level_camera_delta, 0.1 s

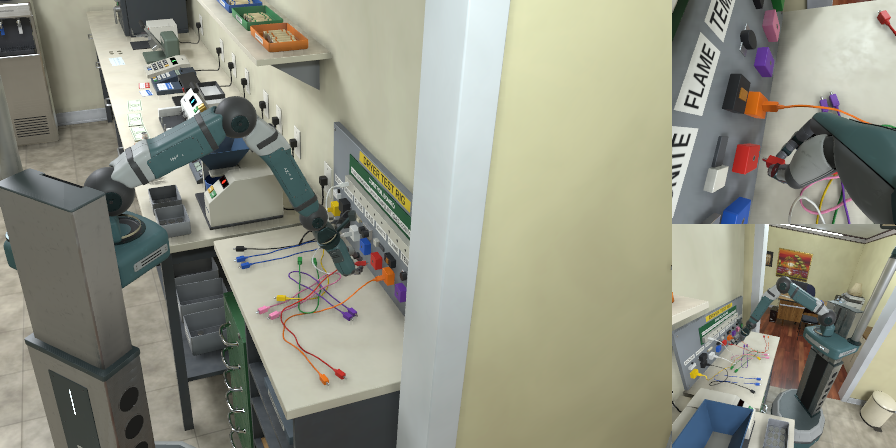R 71 1102 1703, 46 54 70, 15 73 -66, 2, tips 17 35 124, 16 59 126, 7 45 62. Base. Camera 2007, 0 50 87, 100 0 0

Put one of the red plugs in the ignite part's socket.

R500500500500500500499t501511497i501488496m500500501 B500500500
